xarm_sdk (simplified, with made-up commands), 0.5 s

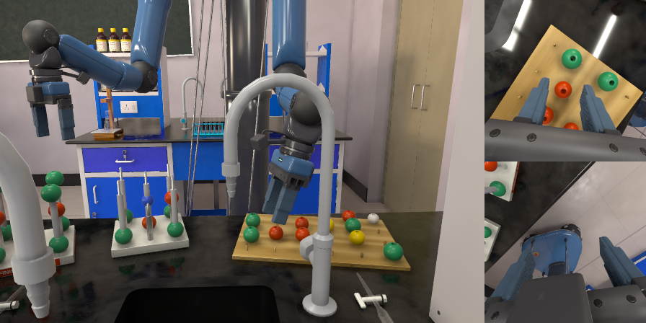R 487 -250 1002, 0 0 -100, -10 -99 0, 94. L 439 306 864, 21 -24 -95, -76 -65 0, 45. Base. Camera 1067 521 1135, -88 -40 -24, -41 91 -1
right.set_servo_cartesian([487.4, -250.1, 1002.2, -179.9, 0.1, -5.8])
right.set_gripper_position(850)
left.set_servo_cartesian([438.7, 306.1, 864.4, 179.9, -18.4, -49.2])
left.set_gripper_position(406)
base.move(0.0, 0.0, 0.0)

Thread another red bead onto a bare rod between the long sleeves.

right.set_servo_cartesian([487.4, -250.4, 1002.1, -179.9, 0.1, -5.8])
left.set_servo_cartesian([437.6, 308.5, 862.4, 180.1, -17.8, -48.9])
base.move(0.1, -0.1, 0.0)
